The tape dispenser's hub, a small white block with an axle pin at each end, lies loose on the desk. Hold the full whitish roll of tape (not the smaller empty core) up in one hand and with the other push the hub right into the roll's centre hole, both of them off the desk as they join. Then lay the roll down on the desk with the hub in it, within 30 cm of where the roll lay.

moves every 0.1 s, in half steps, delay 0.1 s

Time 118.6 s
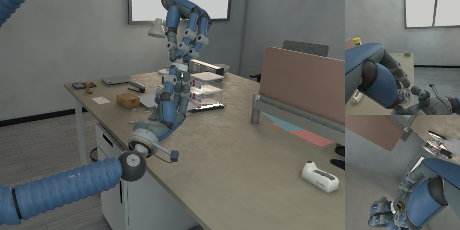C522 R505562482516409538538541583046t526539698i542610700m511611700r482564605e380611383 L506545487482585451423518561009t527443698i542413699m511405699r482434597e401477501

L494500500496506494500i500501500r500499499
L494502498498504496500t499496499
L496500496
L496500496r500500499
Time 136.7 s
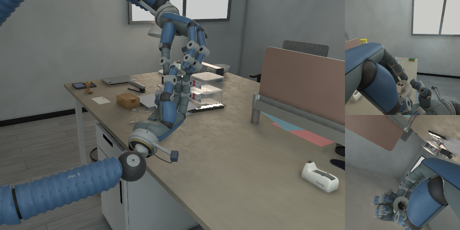C522 R505562482516409538538541583047t526539698i542611700m511612700r482566601e380611383 L506555486488580441418526552049t527463698i541389700m511389700r482435607e400476501

Rt501501500 Lt500496499i500503499m500503499r500500499
Lt500491498i500505498m500505498r500500496
Lt500489499i500506499m500506498r500500495
Rt500499500m500498500 Lr500500495
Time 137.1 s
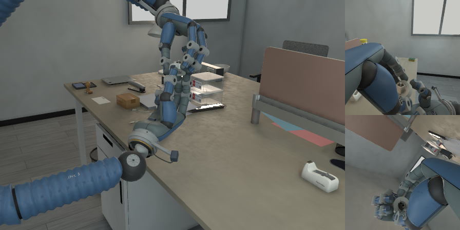C522 R505562482516409538538541583046t527539698i542611700m511612700r482566601e380611383 L506555486488580441418526552047t526463698i542391699m511390700r482435604e400476501

Lr500500495
Lr500500495
Lt501489498i499506499r500499496
Lm499506499r500499496
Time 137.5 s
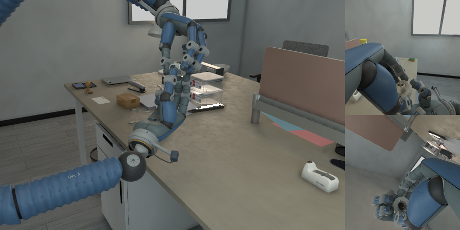C522 R505562482516409538538541583047t527538698i542611700m511612700r482566601e380611383 L506555486488580441418526552046t526463698i542391700m511390700r482435597e400476501

Lr500499496
Lr500499496
Lm500506498r500499497
Lr500498498
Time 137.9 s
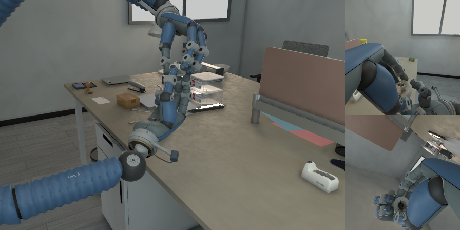C522 R505562482516409538538541583047t527538698i542611700m511612700r482566601e380611383 L506555486488580441418526552046t526462698i542391700m511390700r482433592e400476501

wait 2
Rt500496500i500505500m499503500r500500501
Rt500495500m499504500r500499503
Rt500497500m500504500r500499504
Rr500499504
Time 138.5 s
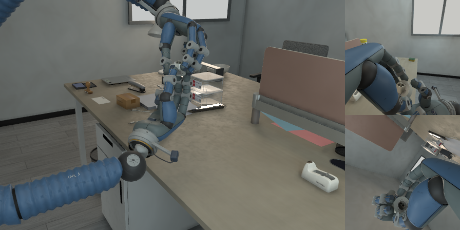C522 R505562482516409538538541583053t527535698i542615700m510614700r482566602e380611383 L506555486488580441418526552046t526463698i542391700m511390700r482432591e400476501

Rm501500500
hold
Rr500500501
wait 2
L498494496506500500500
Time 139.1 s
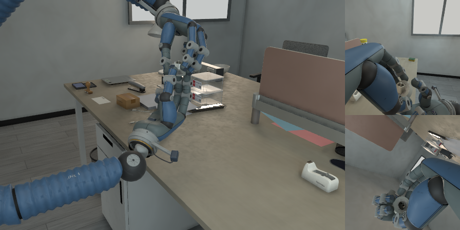C522 R505562482516409538538541583055t526534698i542616700m511615700r482565606e380611383 L506555486488580441418526552046t526463698i542391700m511390700r482432591e400476501

L498492494512500499500
L500490492518502499500
L500488492524504497500
L500488492528504497500
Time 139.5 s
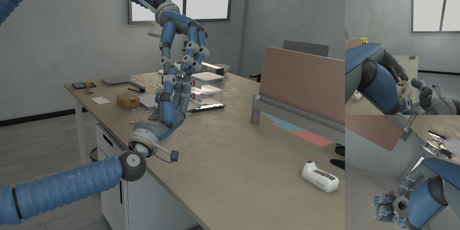C522 R505562482516409538538541583055t526534698i542616700m511615700r482565606e380611383 L506555486488583445418523553046t526463698i542391700m511390700r482432591e399476499

L500488492528504497500
L498490492526502497500
L498490494520502497500
L498492494514502499500
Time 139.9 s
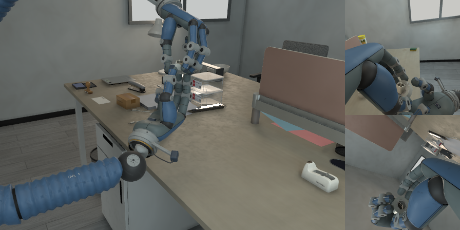C522 R505562482516409538538541583055t526534698i542616700m511615700r482565606e380611384 L506555486488590459420516558046t526463698i542391700m511390700r482432591e397476491

L498494496508502500500
hold
hold
hold
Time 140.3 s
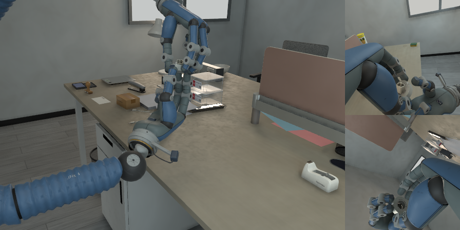C522 R505562482516409538538541583055t526534698i542616700m511615700r482565606e380611384 L507554486488593465420512559046t526463698i542391700m511391700r482432591e397476488

hold
hold
hold
hold
hold
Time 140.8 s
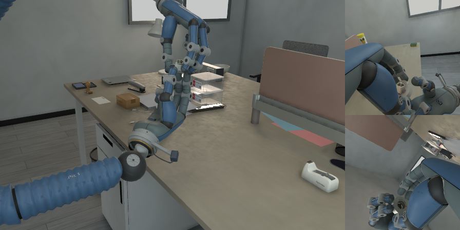C522 R505562482516409538538541583055t526534698i542616700m511615700r482565606e380611383 L507554486488593465420512559046t526463698i542391700m511391700r482432591e396476488

Rt500505500i500494500m500494500
hold
Rt500504500i500494500m500494500
Rt500504500i500498500m500500499
Rt500507499i499496499m500495498r500500498
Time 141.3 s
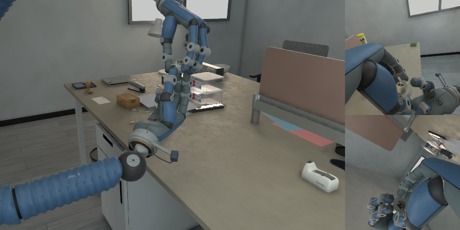C522 R505562482516409538538541583047t527538698i542610700m511611700r482565606e380611383 L507554486488593465420512559046t527462698i542391700m511391700r482432591e396476488

Rt501516497i499492498m499491497r500500495
Rt502523494i498488497m499487496
Rr500500495
Ri499488497m500488496r500500495
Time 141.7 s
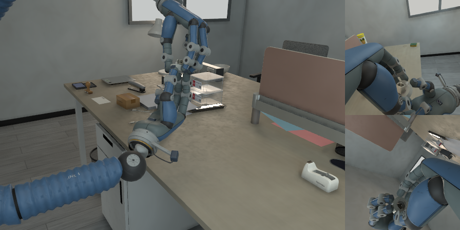C522 R505562482516409538538541583042t527541698i542609700m511609699r482565602e380611383 L506554486488593465420513559046t527462698i542391700m511391700r482432591e396476488

Rt501517496i499489498m500490497r500501495
Rt500512497i499492498m500492498r500501496
Rt500508499i499495499m500494499r500502497
Ri500501500r500501499
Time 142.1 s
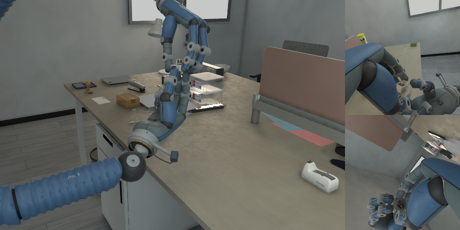C522 R505562482516409538538541583037t527543697i541603699m511609700r482566596e380611383 L507554486489593465420513559045t526462698i542391700m511391700r482432591e396476488

hold
Rt500510498i500499500m500491498r500500501
Rt500511497i500498500
Rt500512497i500496499m500490497
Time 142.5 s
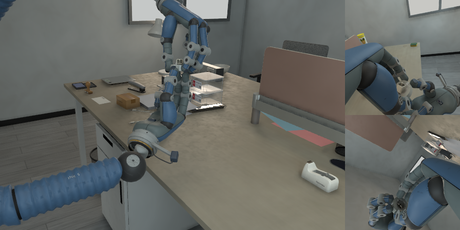C522 R505562482516409538538541583038t527542698i541603699m511609700r482567595e380611383 L507554486489593465420512559045t526462698i542391700m511391700r482432591e396476488

Rt500506499i500498500m500495499 L496498496500500500500
Rt500501500i499500500m500499500
Rt500498500i500502500m500502500
Rt500497500i500504500m500503500
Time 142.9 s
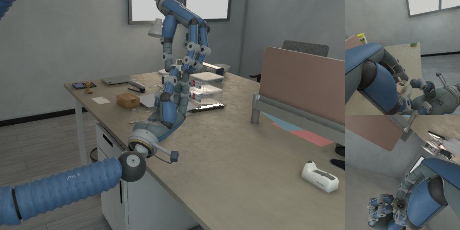C522 R505562482516409538538541583038t527542698i541603699m511609700r482567596e380611383 L507554486489593465420512559045t526462698i542391700m511391700r482432591e396476488

Rt500496500i500505500m500505500
Rt500496500
Rt500498500i500504500
hold
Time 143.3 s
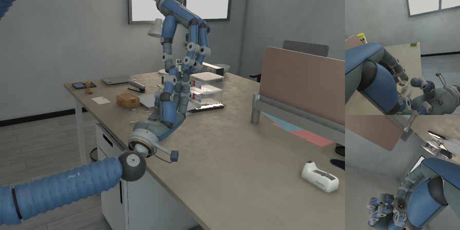C522 R505562482516409538538541583046t527538698i541607699m511614700r482567596e380611383 L507554486489593465420512559045t527463698i542392700m511391700r482432591e396476488

hold
Ri500501500
hold
hold
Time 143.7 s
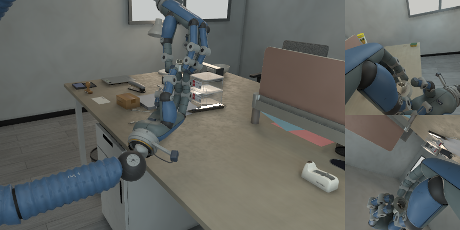C522 R505562482516409538538541583049t527537698i541610699m511614700r482567596e380611383 L507554486489593465420512559045t527463698i542392700m511391700r482432591e396476488

L498492500496500504500
Ri500499500 L500490502492502506500
L502488504488502511500
Ri500501500r500499504 L502488506486502511500
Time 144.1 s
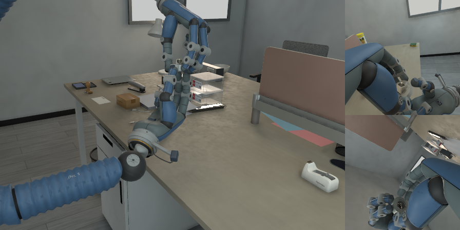C522 R505562482516409538538541583049t526537698i541610699m511614700r482567596e380611383 L507554486487592464420512559045t527463698i542392700m511391700r482432591e397476490

R496496498i500503501m500500499r500498507 L500490504488502509500
Rt500499500r500499508 L496490500488500507500
Rr500499506 L496490496490500502500
Ri500501500 L494492494492500502500
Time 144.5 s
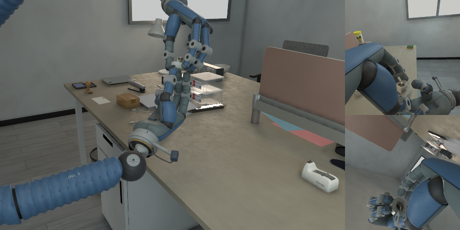C522 R506562483516409538538541583050t526537698i541612699m511614700r482565602e380611383 L507552487481589458421511560045t527463698i542392700m511391700r482432591e401479495

Rr500500502
hold
hold
hold
